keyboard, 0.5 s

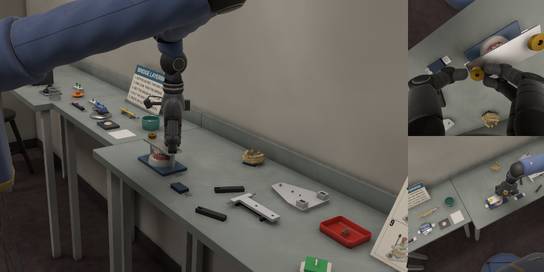R -75 514 1306, 0 100 0, -6 0 100, 30, tips 0 -27 158, 15 25 160, -15 25 160. Camera 1413, 1 34 94, 100 -4 0

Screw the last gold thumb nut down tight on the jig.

> d2 r1 w1 q50 x1
